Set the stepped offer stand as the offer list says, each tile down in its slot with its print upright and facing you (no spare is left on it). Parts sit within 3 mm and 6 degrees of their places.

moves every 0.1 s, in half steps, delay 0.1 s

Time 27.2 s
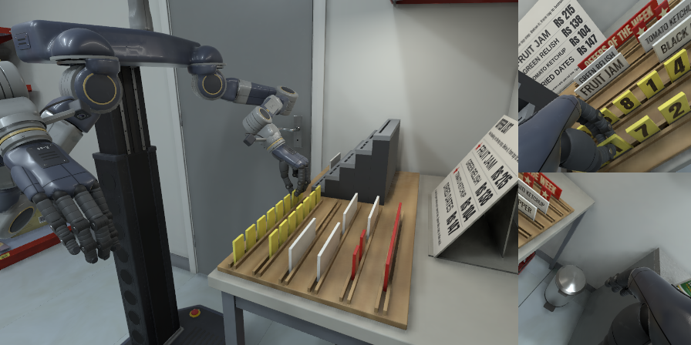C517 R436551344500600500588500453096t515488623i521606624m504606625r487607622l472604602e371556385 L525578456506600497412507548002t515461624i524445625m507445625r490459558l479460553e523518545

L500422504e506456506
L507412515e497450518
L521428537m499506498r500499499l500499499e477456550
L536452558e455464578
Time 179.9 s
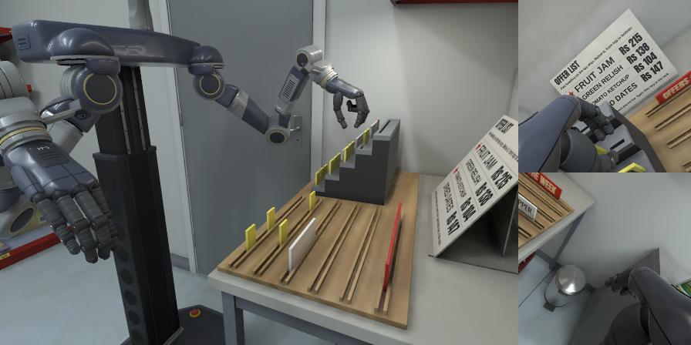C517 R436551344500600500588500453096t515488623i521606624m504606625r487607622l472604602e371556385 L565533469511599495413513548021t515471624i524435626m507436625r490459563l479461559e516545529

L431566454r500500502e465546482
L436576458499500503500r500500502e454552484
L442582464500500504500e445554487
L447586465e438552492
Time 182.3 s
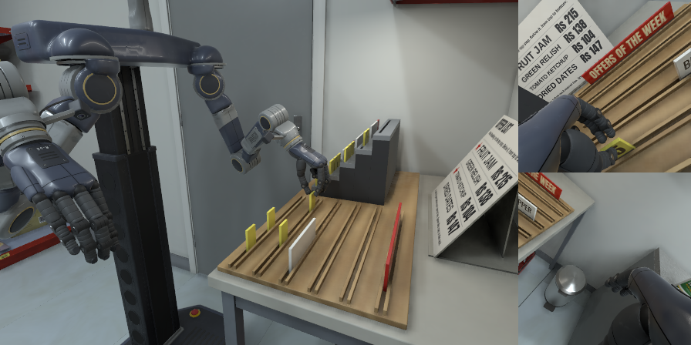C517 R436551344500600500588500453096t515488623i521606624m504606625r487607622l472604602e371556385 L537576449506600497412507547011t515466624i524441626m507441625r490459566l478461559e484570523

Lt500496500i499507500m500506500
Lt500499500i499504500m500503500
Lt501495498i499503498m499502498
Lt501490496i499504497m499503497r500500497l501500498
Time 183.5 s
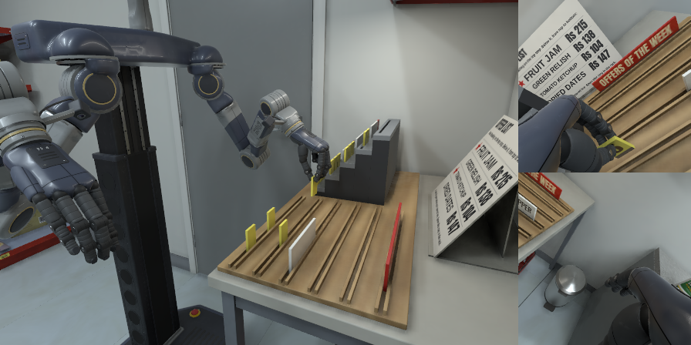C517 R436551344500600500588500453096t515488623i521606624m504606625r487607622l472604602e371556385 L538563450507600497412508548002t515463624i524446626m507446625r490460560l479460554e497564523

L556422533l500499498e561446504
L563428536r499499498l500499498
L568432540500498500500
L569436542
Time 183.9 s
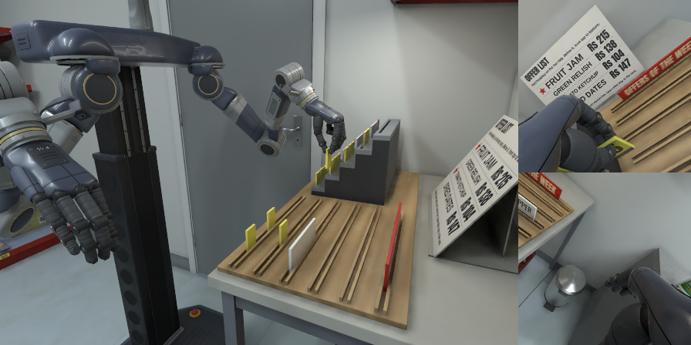C517 R436551344500600500588500453096t515488623i521606624m504606625r487607622l472604602e371556385 L550545457507600497413507548002t515463624i524447626m507446625r490459557l478459552e511552523

L572444542
L573452541499500498500
L571472541
L563494536
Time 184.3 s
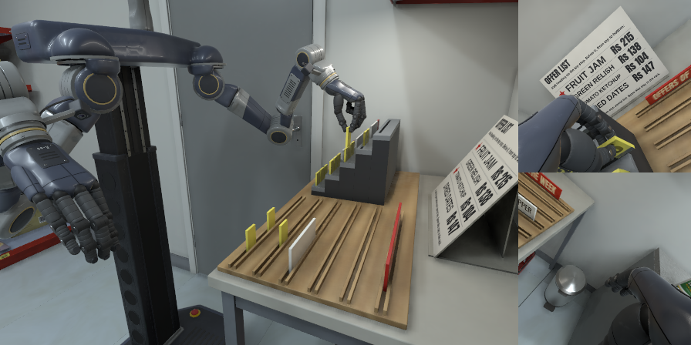C517 R436551344500600500588500453096t515488623i521606624m504606625r487607622l472604602e371556385 L566533465506600497412507547002t515463624i524447626m507446625r490458556l478459551e519542526

L542512525
L521520515
L507516507
hold
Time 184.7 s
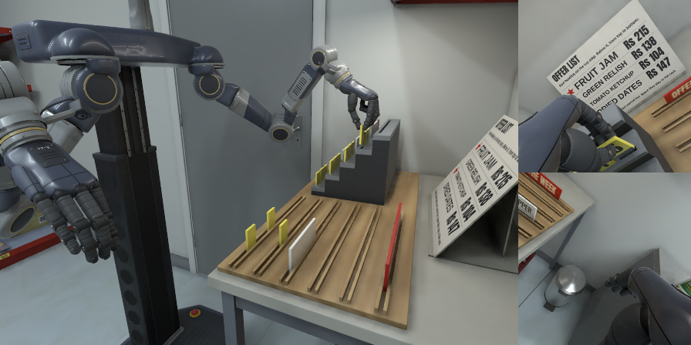C517 R436551344500600500588500453096t515488623i521606624m504606625r487607622l472604602e371556385 L577534471507600496412507547002t515463624i524447626m507446625r490458556l478459551e519541528

L498500501
hold
hold
L497500499502498499500
L496500498505496497500
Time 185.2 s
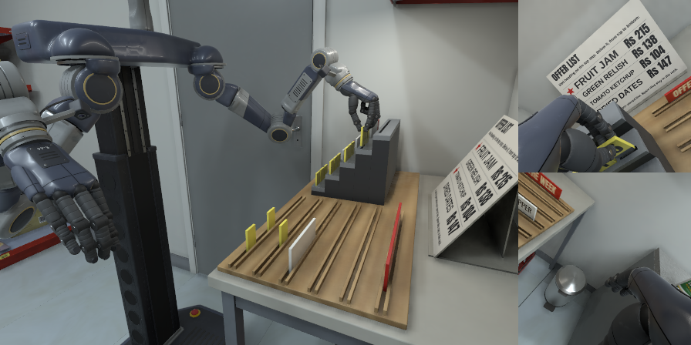C517 R436551344500600500588500453096t515488623i521606624m504606625r487607622l472604602e371556385 L577535471507600497412508547002t515463624i524447626m507446625r490458556l478459551e518542528

L498500497506494498500e506490501
L498500497506496498500
L498502501
L498504501
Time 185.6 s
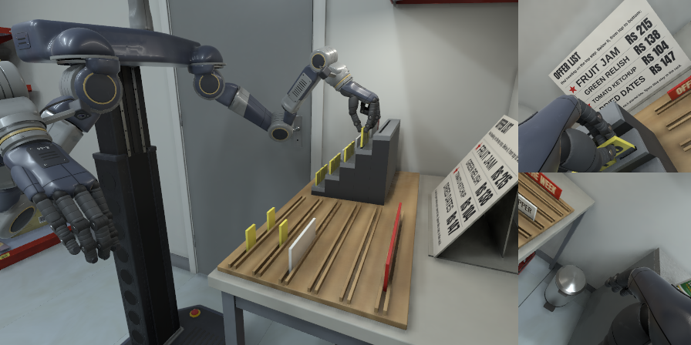C517 R436551344500600500588500453096t515488623i521606624m504606625r487607622l472604602e371556385 L577536470509600501411507545002t515463624i524447626m507446625r490458556l478459551e519541528

L498506501
L497506502
L497506502
L498508501
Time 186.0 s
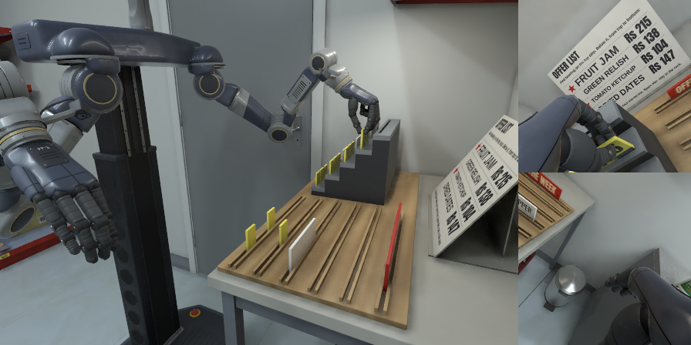C517 R436551344500600500588500453096t515488623i521606624m504606625r487607622l472604602e371556385 L577537470509600501411507545002t515463624i524447626m507446625r490458556l478459551e519542528

L498510501
L499510503t500488496m499505498r500499500
L499510503
L498508501500498500500
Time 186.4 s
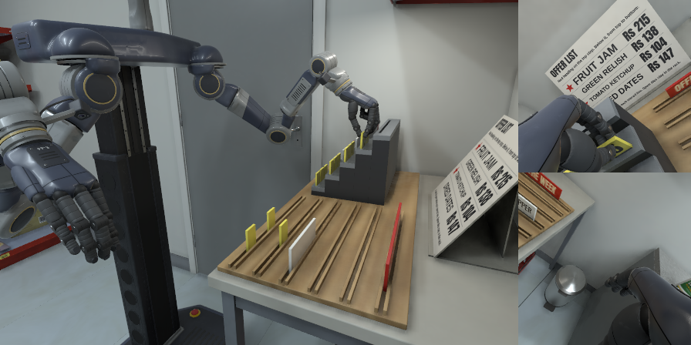C517 R436551344500600500588500453096t515488623i521606624m504606625r487607622l472604602e371556385 L577539470509600501411507545002t514463624i524447626m506446625r490458556l478459551e518543528

L498504501
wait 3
Lt500491497i499505498m500504499
Lt500497499i500502499m500501499
L497498502499500498500t500501500i500499500m500499500
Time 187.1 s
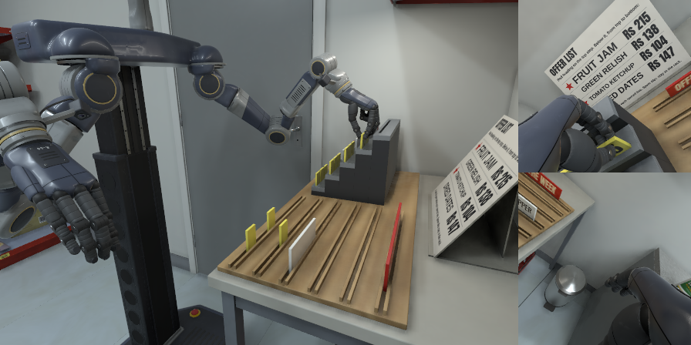C517 R436551344500600500588500453096t515488623i521606624m504606625r487607622l472604602e371556385 L577540470508600501411507544002t514463624i524446626m506446625r490457556l478459551e517544528

L497496502498500497500t500502500i500498500m500498500
L498494504497500495500t500503500i500497500m500497500
L497492502496500493500t500504500i500496500m500496500
L494476499t501506500i500490500m500492500r500501502l500501501
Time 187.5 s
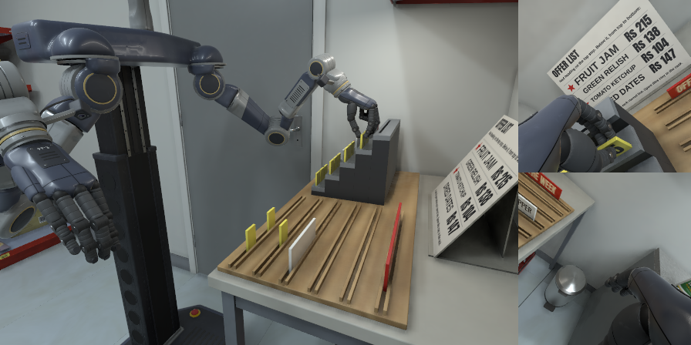C517 R436551344500600500588500453096t515488623i521606624m504606625r487607622l472604602e371556385 L577540470511599500411510544008t514466624i524444626m506443625r490457556l478459551e516545529

L493460493i500492500r500502506l501502505
L485460476r500500505l500501504
L477474456498502501500r500500503
L476496435r500500502l500500502
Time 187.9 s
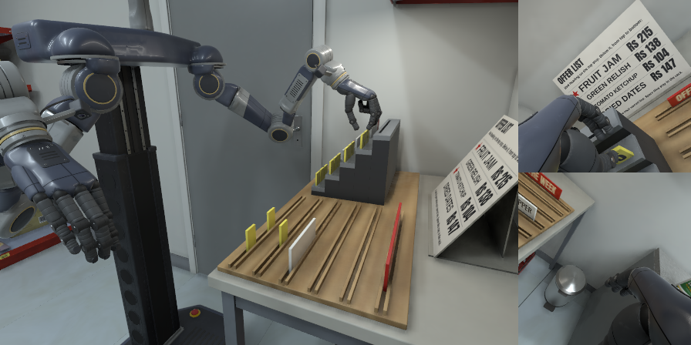C517 R436551344500600500588500453096t515488623i521606624m504606625r487607622l472604602e371556385 L574533466512599499411512544021t515471624i524435626m506436625r490459561l478460555e519541527

L479518421499502503500r500500502
L486534414r500500502e507500455
L493542410r500500502l501500502e504500455
L495546409498502501500
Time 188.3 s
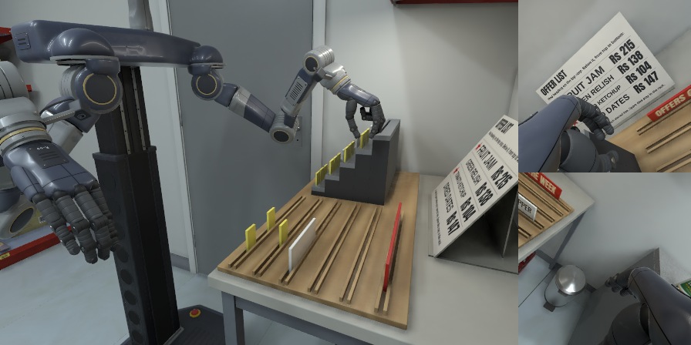C517 R436551344500600500588500453096t515488623i521606624m504606625r487607622l472604602e371556385 L571537449511599498411510545021t515471624i524435626m506435625r490459564l478460557e521540518

L496548411
L499548413r500501501l500500501
L501548412498500501500
L501550412498502501500r500501501
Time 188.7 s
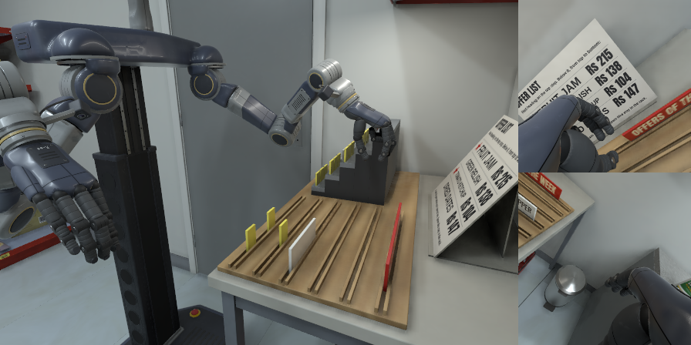C517 R436551344500600500588500453096t515488623i521606624m504606625r487607622l472604602e371556385 L571548428509600498412509546021t515471624i524435626m506435625r490459565l479460559e521541506

L501550412498502501500
L502550413e495484444
L502550416498500501500
L502550421498502501500
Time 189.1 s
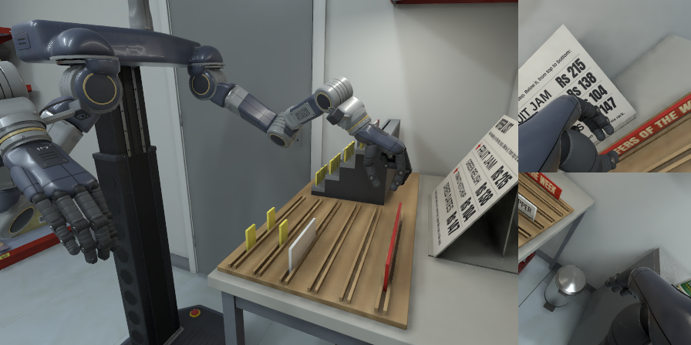C517 R436551344500600500588500453096t515488623i521606624m504606625r487607622l472604602e371556385 L571560408508600498412508547021t515471624i524435626m506435625r490460566l478460559e520539493

L501548431
L501542452
L500532474496500500500
L502516492
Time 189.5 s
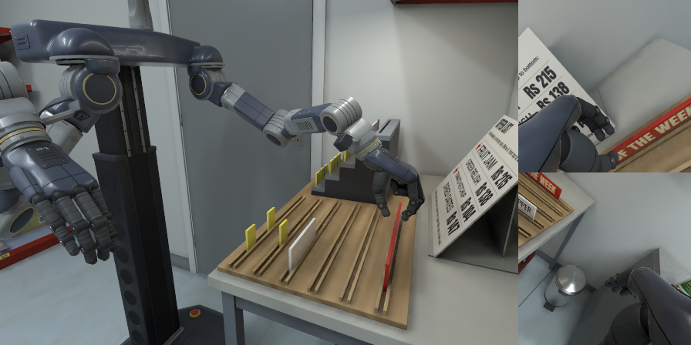C517 R436551344500600500588500453096t515488623i521606624m504606625r487607622l472604602e371556385 L571570394507600498412507547021t515471624i524435626m506435625r490460566l478460559e517536482

L501504502
L499498503500500500500
hold
hold
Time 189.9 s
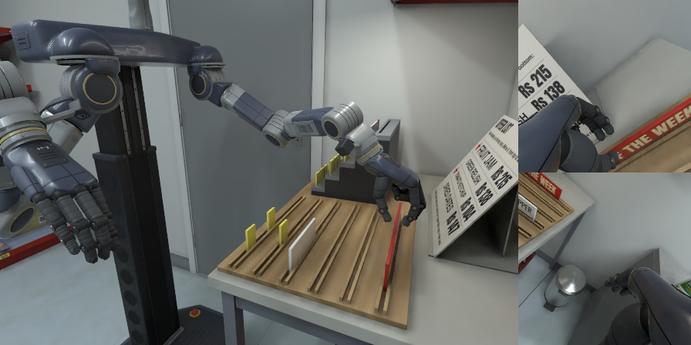C517 R436551344500600500588500453096t515488623i521606624m504606625r487607622l472604602e371556385 L572572394506600497412507547021t515471624i524435626m506435625r490460566l478460559e516536481

L500514504t500496500i500506500m500504500
L502530506t500495500m500505500
L502530506i500507500m500505500
L500520504t500496500i500507500m500505500
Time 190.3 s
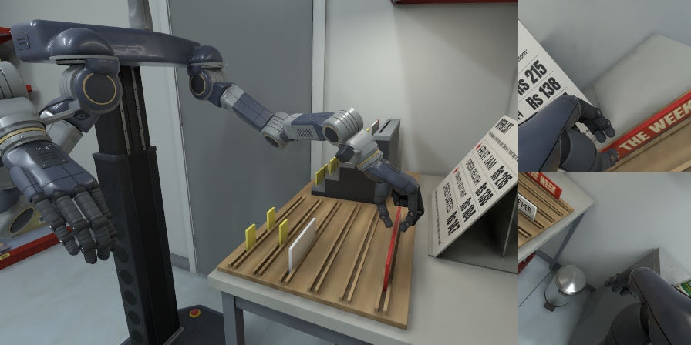C517 R436551344500600500588500453096t515488623i521606624m504606625r487607622l472604602e371556385 L572576394506600497412507547013t515467624i524440626m506439625r490460566l478460559e515537481

L499510503t500496500i500507500m500505500
Lt500496500i500507499m500505500
Lt500499500i500503499m500505500
Lt500498499i499503499m500501499
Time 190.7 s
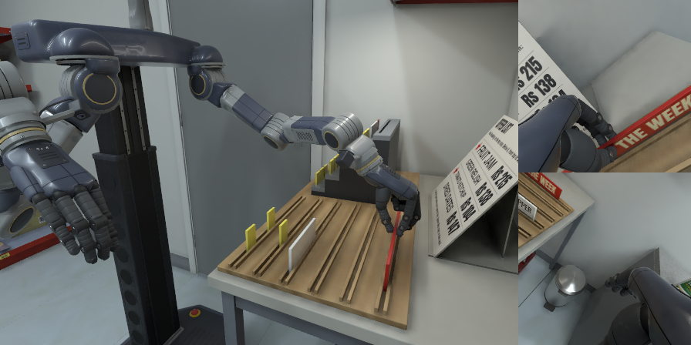C517 R436551344500600500588500453096t515488623i521606624m504606625r487607622l472604602e371556385 L572578394506600497412507547004t515465625i525447626m506445626r490460566l478460559e515538481

Lt501493498i498505499m500501499r500500499l500500499
Lt501488496i498506498m500503498r500500497l500500497
L499494503t501487496i498507497m500504498l501500497
L498472504i498508497m500505498r500500497
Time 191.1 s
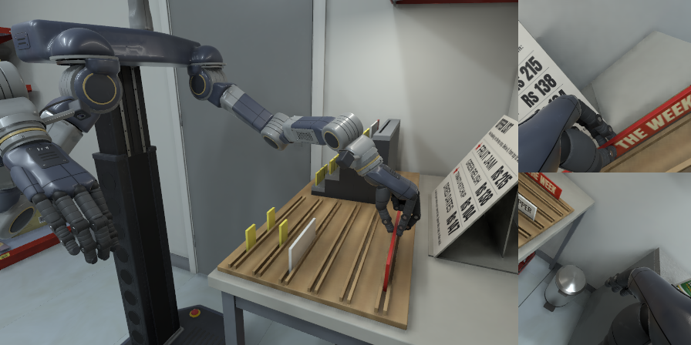C517 R436551344500600500588500453096t515488623i521606624m504606625r487607622l472604602e371556385 L572578394506600497412507547002t515464624i524447626m506446625r490460564l478460557e515538481

L498442504r500500497l501499498
L496414509l500500498e519470504
L493394519r500500497l500500498
L490390532t502488496m499505497l500500498
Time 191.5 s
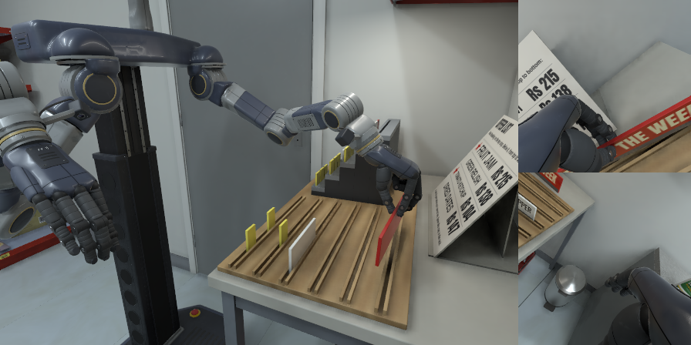C517 R436551344500600500588500453096t515488623i521606624m504606625r487607622l472604602e371556385 L572564395507600496412507547002t514464624i524448626m507446625r490460561l479460555e517535481

L487396544r500499497l500499498
L484400553
L481402557502500499500
L483404560r500499499l500499498e522468524
